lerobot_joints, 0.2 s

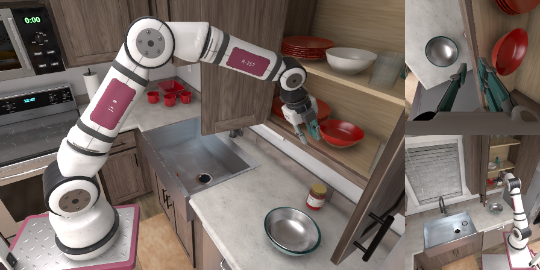R joints 67 32 -22 81 20 40 76, 218 -681 477, 9 -47 -88, 15 -86 48, 24. Torso joints 583. Camera -382 -264 912, 83 -11 -55, -14 -99 -1
{"j1.pos": 66.8, "j2.pos": 32.5, "j3.pos": -21.5, "j4.pos": 81.2, "j5.pos": 19.7, "j6.pos": 40.5, "j7.pos": 76.0, "grip.pos": 20, "t1.pos": 582.8}

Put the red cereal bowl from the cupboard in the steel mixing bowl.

{"j1.pos": 68.2, "j2.pos": 34.5, "j3.pos": -20.9, "j4.pos": 75.0, "j5.pos": 19.7, "j6.pos": 43.1, "j7.pos": 76.8, "grip.pos": 20, "t1.pos": 582.8}
